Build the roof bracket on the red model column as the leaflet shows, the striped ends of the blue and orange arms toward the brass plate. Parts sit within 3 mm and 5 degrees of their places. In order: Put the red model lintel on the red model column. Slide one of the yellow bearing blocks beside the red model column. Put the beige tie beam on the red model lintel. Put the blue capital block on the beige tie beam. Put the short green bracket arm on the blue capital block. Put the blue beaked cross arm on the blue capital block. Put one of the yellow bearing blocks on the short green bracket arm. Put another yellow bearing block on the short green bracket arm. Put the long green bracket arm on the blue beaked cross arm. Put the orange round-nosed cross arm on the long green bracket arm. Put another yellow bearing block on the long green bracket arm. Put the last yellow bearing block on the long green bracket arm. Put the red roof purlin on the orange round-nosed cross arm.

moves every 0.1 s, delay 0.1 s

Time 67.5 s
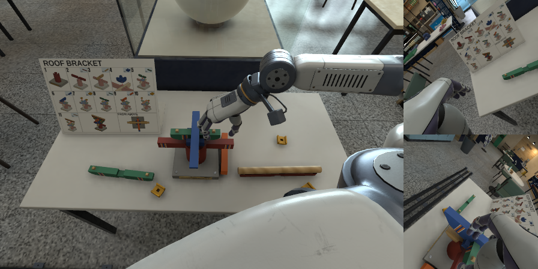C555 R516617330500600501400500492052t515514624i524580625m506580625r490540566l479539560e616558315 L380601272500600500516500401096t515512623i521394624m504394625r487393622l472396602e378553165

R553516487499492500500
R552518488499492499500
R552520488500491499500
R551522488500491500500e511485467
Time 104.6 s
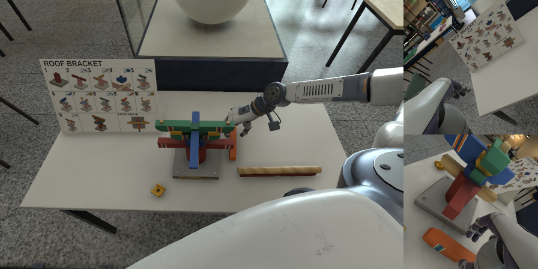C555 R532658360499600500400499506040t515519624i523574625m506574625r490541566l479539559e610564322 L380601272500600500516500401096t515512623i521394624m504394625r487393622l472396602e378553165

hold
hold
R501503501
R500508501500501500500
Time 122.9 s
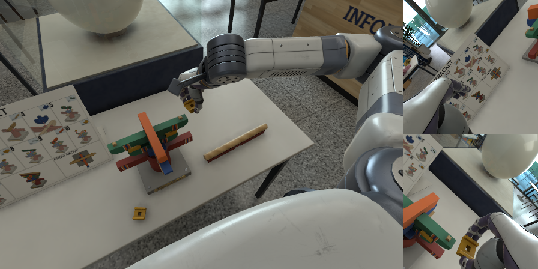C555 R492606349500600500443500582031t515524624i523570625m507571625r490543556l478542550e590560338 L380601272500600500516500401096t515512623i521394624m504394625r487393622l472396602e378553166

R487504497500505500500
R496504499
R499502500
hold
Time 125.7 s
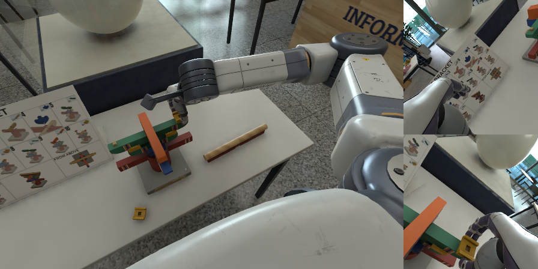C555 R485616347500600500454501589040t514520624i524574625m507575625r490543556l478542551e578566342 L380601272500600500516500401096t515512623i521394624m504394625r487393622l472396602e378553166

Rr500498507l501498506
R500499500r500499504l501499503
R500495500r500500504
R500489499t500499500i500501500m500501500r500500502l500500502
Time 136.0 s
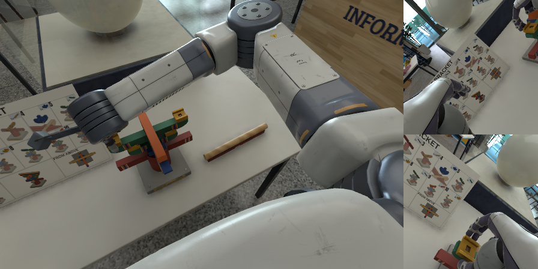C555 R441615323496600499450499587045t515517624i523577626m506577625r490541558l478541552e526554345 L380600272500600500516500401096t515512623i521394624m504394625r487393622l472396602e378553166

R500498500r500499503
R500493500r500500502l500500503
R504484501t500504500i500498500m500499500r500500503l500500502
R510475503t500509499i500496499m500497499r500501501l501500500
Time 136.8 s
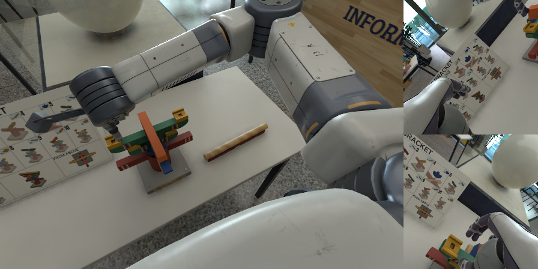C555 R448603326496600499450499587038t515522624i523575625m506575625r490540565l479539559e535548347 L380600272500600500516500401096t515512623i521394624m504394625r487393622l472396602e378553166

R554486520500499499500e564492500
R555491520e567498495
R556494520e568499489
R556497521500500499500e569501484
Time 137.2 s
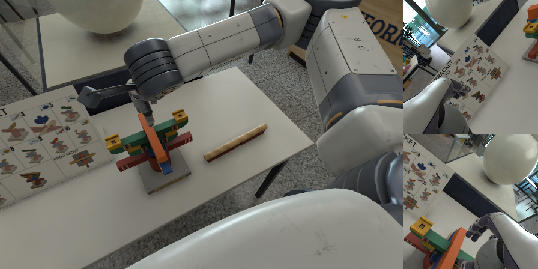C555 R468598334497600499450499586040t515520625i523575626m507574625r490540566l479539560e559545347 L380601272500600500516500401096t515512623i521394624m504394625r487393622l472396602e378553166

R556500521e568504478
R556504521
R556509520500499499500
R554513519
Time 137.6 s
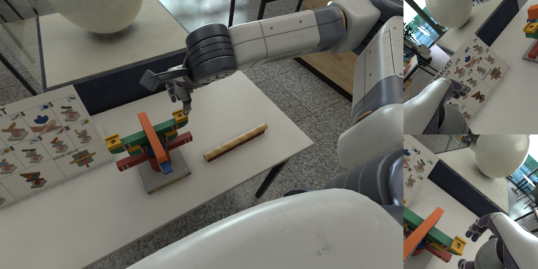C555 R490598342497600499450499586040t515519625i523575626m507574625r490540566l479539560e586546340 L380600272500600500516500401096t515512623i521394624m504394625r487393622l472396602e378553166

R553519520
R550524519
R548530518500500499500
R544535516
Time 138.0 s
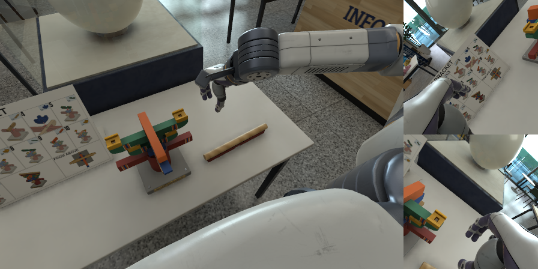C555 R511604350498600499449500586040t515519625i523575626m507574625r490540566l479539560e608552325 L380600272500600500516500401096t515512623i521394624m504394625r487393622l472396602e378553166

R540541515
R535546513
R529550511501500499500
R524553509
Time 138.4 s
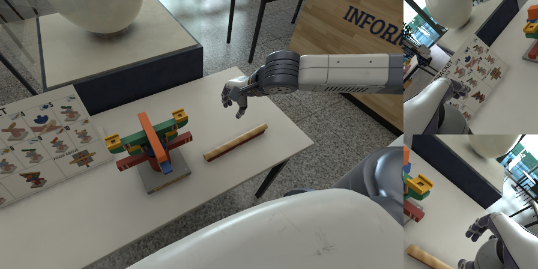C555 R527620356499600499449500586040t515519625i523575626m507574625r490540566l479539560e619555313 L380600272500600500516500401096t515512623i521394624m504394625r487393622l472396602e378553166

R518555507
R513558505
R508557503500499500500e487508518
R505552501
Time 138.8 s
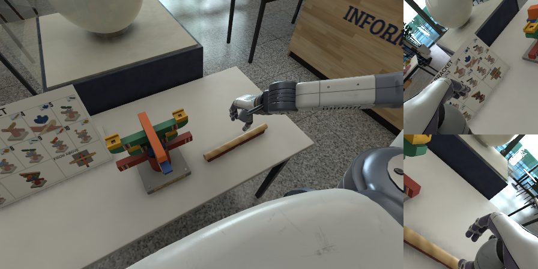C555 R535641359500600500449500586040t515519625i523575626m507574625r490540566l479539560e619557313 L380600272500600500516500401096t515512623i521394624m504394625r487393622l472396602e378553166

R503540501
R502529499
R500515500
hold
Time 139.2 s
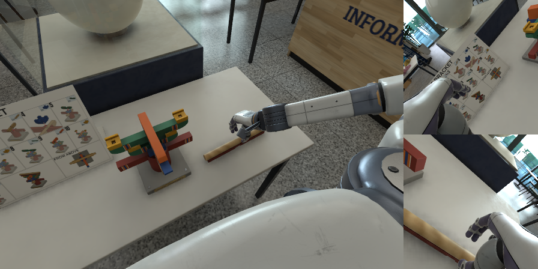C555 R536658360500600500448500585040t515519625i523575626m507574625r490540566l479539560e614561318 L380601272500600500516500401096t515512623i521394624m504394625r487393622l472396602e378553165

hold
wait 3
R500499501
hold
hold
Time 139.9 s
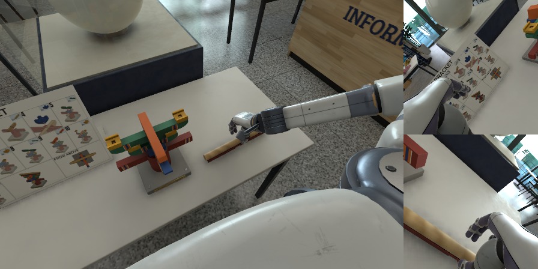C555 R536660360500600500448500585040t515519625i523575626m507574625r490540566l479539560e613562319 L380601272500600500516500401096t515512623i521394624m504394625r487393622l472396602e378553166

hold
R500505500
R500511500
R500519499
R500523500
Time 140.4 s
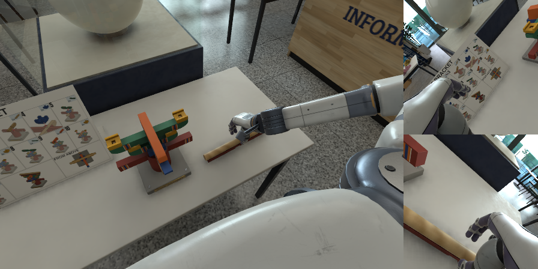C555 R536661360500600500448500585040t515519625i523575626m507574625r490540566l479539560e612562320 L380601272500600500516500401096t515512623i521394624m504394625r487393622l472396602e378553166

R500521500
R500516500
R500508500
R501504500501500499500
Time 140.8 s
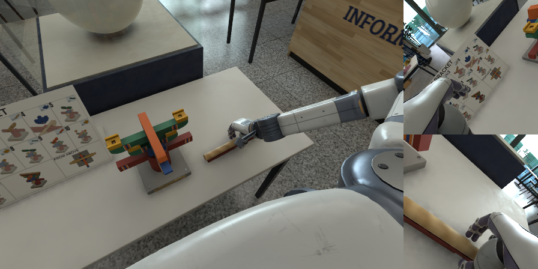C555 R536669360500600500448500585040t515519625i523575626m507574625r490540566l479539560e609566322 L380601272500600500516500401096t515512623i521394624m504394625r487393622l472396602e378553165

R500500500
Rt500507500i500492500m500494500
Rt500512500i500487500m500488500
Rt500503499i500497499m500498499
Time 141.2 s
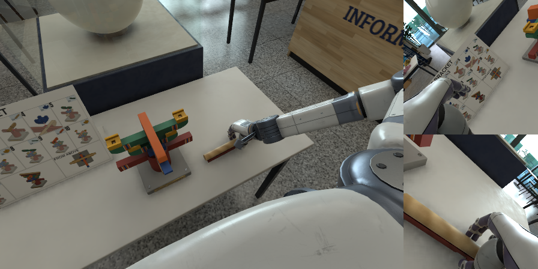C555 R536670360501600501448500585037t515521625i523573626m507573625r490540566l479539560e609567323 L380601272500600500516500401096t515512623i521394624m504394625r487393622l472396602e378553166

Rt500509498i500495499m500496499r500500499l500500499
Rt501514496i499493498m499494498r500500497l500500497
Rt501518495i499490497m499490497l501500497
R500499500r500500497
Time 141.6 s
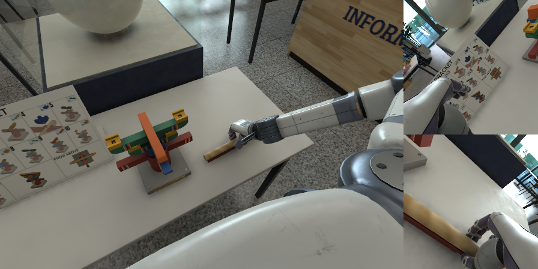C555 R536670360501600501448500585020t515530624i524565625m506566625r490540565l478539558e609567323 L380601272500600500516500401096t515512623i521394624m504394625r487393622l472396602e378553166

R500495500r500500497l501501498
R500488500m500494498l501500498
R500474500i499492498r500500497l500500498
R499461500l500500498
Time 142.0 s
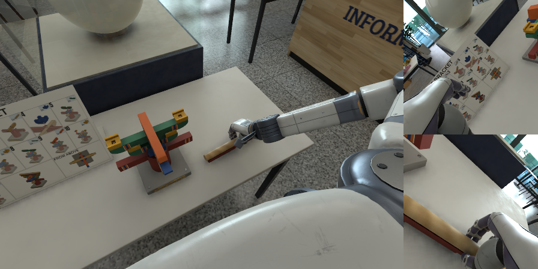C555 R536668360501600500448500585019t515531624i523564625m506565624r490540561l479540555e610566322 L380601272500600500516500401096t515512623i521394624m504394625r487393622l472396602e378553165

R498450500r500501497l500500498
R496444499
R494441498r500501498l500501498
R492440497
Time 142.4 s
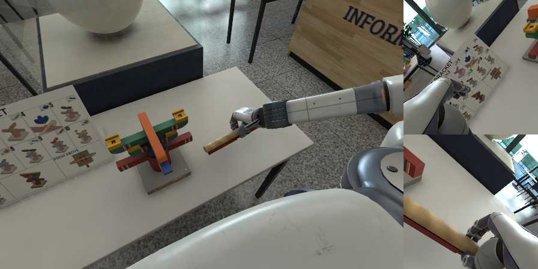C555 R535651360501600501448500585019t515531624i523564625m506565625r490541558l479540553e616559316 L380601272500600500516500401096t515512623i521394624m504394625r487393622l472396602e378553166

R490441497
R488442496t502515496r499501499l500501499
R486442496
R484442495
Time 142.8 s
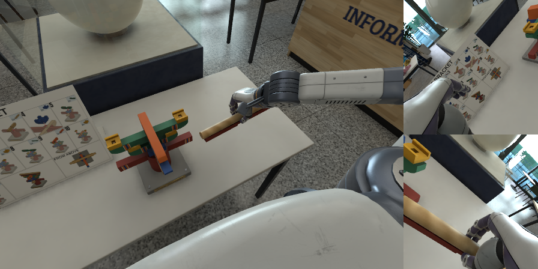C555 R532628358501600501448500585019t515531624i523564625m506565625r490541557l478541551e620555311 L380601272500600500516500401096t515512623i521394624m504394625r487393622l472396602e378553166

R482444494r500502499
R479444494499501500500
R477445493e486489520 Le500501500
R474445493e483485523
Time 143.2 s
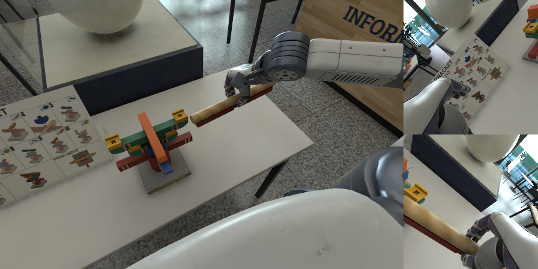C555 R525605356501600501448500585019t515531624i524564625m506565625r490543556l478542551e618553313 L380601272500600500516500401096t515512623i521394624m504394625r487393622l472396602e378553166

R472447492e477483527
R470449490e472481529
R467450489500501500500e467476530
R465452489e464473529
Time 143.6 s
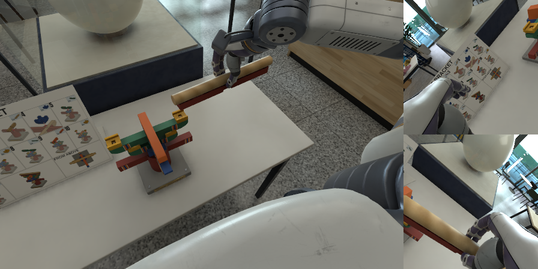C555 R515585353501600500449500586019t515531624i524564625m506565625r490543556l478542551e610547323 L380601272500600500516500401096t515512623i521394624m504394625r487393622l472396602e378554166

R461456488e459471528
R458459487e455470526
R455465485e450469523
R452472484500501500500e447471521
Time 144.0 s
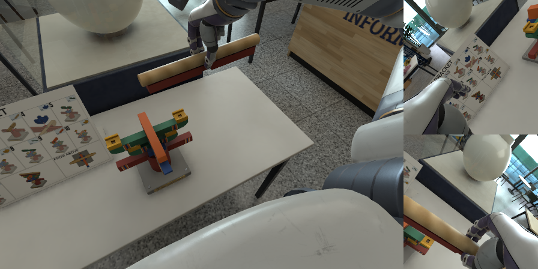C555 R500567348500600500449500586019t515531624i524564625m506565625r490543556l478542551e594536333 L380600272500600500516500401096t515512623i521394624m504394625r487393622l472396602e377554166

R449485484e444475518
R448497484e444482515
R451514484e448492513
R457528486e454501511
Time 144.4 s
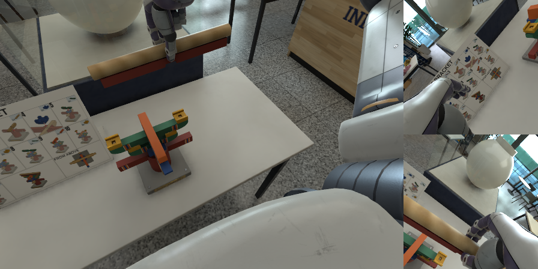C555 R481560341501600500450500587019t515531624i524564625m506565625r490543556l478542551e573526340 L380601272500600500516500401096t515512623i521394624m504394625r487393622l472396602e378554166

R466542489500501501500e463509510
R475550492
R484555494500501500500
R489557496
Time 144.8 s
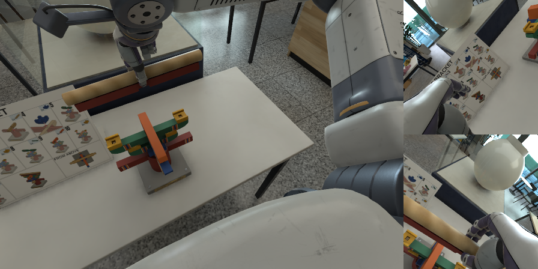C555 R467575336500600500451500587019t515531624i524564625m506565625r490543556l478542551e557529344 L380601272500600500516500401096t515512623i521394624m504394625r487393622l472396602e378554166

R493554498e487526506
R496549498e492524505
R498535499e495517503
R500522499e498511502
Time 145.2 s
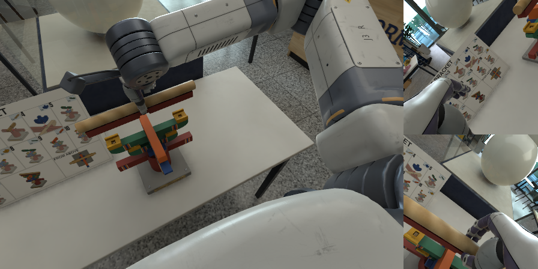C555 R463596335501600500451500587019t515531624i524564625m506565625r490543556l478542551e551539347 L380600272500600500516500401096t515512623i521394624m504394625r487393622l472396602e378554166

R500509500
hold
hold
hold
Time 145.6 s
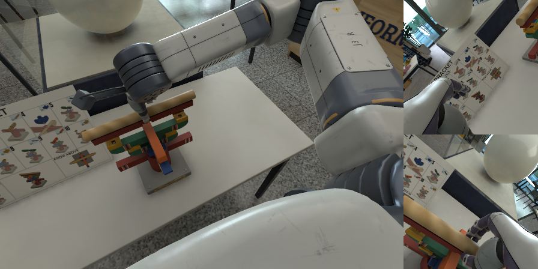C555 R463602335501600500451500587019t515531624i524564625m506565625r490543556l478542551e550542347 L380601272500600500516500401096t515512623i521394624m504394625r487393622l472396602e378554166

R500504500501501501500
R500509499
R501513498501502502500
R501513499
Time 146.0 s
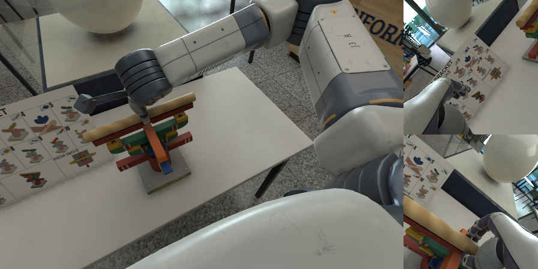C555 R463604335500600501452499588019t515531624i524564625m506565625r490543556l478542551e550543348 L380601272500600500516500401096t515512623i521394624m504394625r487393622l472396602e378554166

R501510500501501501500
R500506500
R500504500
R500504500
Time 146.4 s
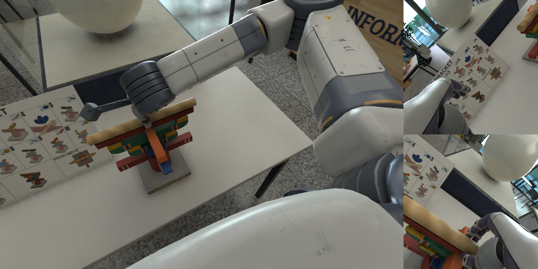C555 R463608335498600502453497588019t515531624i524564625m506565625r490543556l478542551e550546348 L380601272500600500516500401096t515512623i521394624m504394625r487393622l472396602e378554166

R500504500
R500503500
R500502500
hold
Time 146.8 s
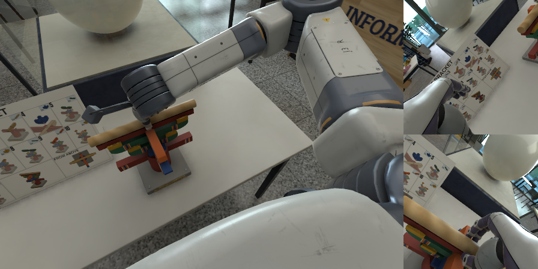C555 R463609335498600502453497588019t515531624i524564625m506565625r490543556l478542551e550547348 L380601272500600500516500401096t515512623i521394624m504394625r487393622l472396602e378554166

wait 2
R500500500t501508498i499496499m500496499
Rt500499500i500499500m500499500
Rt500498500i500502500m500502500
Rt500496500i500504500m500505500
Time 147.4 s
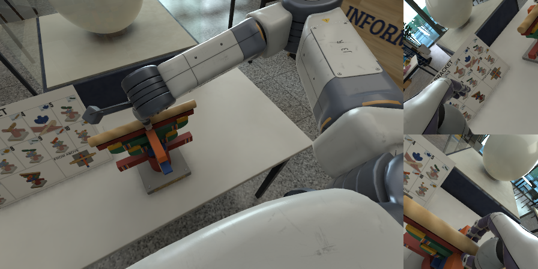C555 R463610335498600502453497588020t515530624i523565625m506565625r490543556l478542551e550547348 L380601272500600500516500401096t515512623i521394624m504394625r487393622l472396602e378554166

Rt500494500i500507500m500507500r500499502l500499501
Rt500494500i500505500m500504500r500496504l501497503
Rr500499505l501498505
Rr500499503
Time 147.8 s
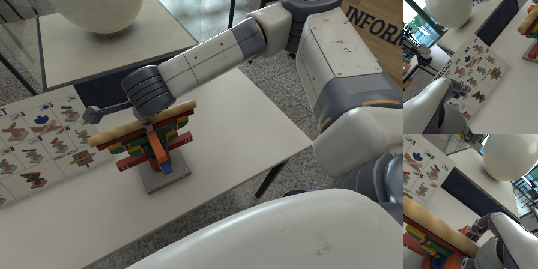C555 R463610335498600502453497588032t515524624i523571625m506571625r490542558l478540552e550547348 L380601272500600500516500401096t515512623i521394624m504394625r487393622l472396602e378554166

R500497500r500501504l500500502
R500492500l500500502
R502483500t500495500i500504500m500504500r500500503e504488499
R504473500l500500502e507482498
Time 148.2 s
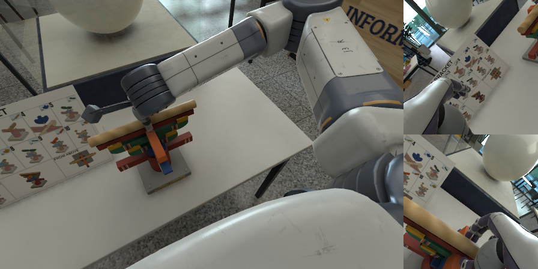C555 R463608335498600502453497588034t515522624i523571625m506571625r490541563l478539556e550547348 L380601272500600500516500401096t515512623i521394624m504394625r487393622l472396602e378554166

R512467503t500488500i500511500m500512500r500500502e517480497
R524466507r500500502l501500502
R537471512i500507500r500499501
R549477515i500503500r500499501
